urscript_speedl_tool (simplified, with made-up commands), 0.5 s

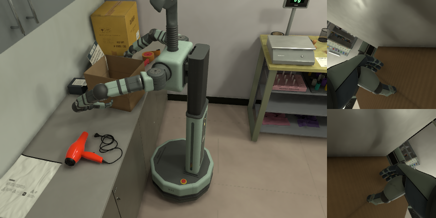R -308 997 1610, -33 1 -94, 85 44 -30, 61, tips 12 2 105, 18 76 106, 4 76 105, -11 77 102. L -423 994 1299, 37 0 93, -84 -44 33, 62, tips 12 -2 104, 18 -76 105, 4 -76 105, -10 -77 102. Base. Camera 1895, -3 64 76, 100 4 0

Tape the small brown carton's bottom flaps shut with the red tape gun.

right: speedl(in_tool([0.018, 0.008, 0.015, 0.01, 0.00, 0.01]), a=5)
right: rq_move(61)
right: set_thumb([0.000, 0.000, 0.000])
right: set_index([0.000, 0.000, 0.000])
right: set_middle([0.000, 0.000, 0.000])
right: set_ring([0.000, 0.000, 0.000])
left: speedl(in_tool([0.018, -0.007, 0.021, 0.00, 0.00, 0.00]), a=5)
left: rq_move(60)
left: set_thumb([0.000, 0.000, 0.000])
left: set_index([0.000, 0.000, 0.000])
left: set_middle([0.000, 0.000, 0.000])
left: set_ring([0.000, 0.000, 0.000])
set_base([0.000, 0.000, 0.000])
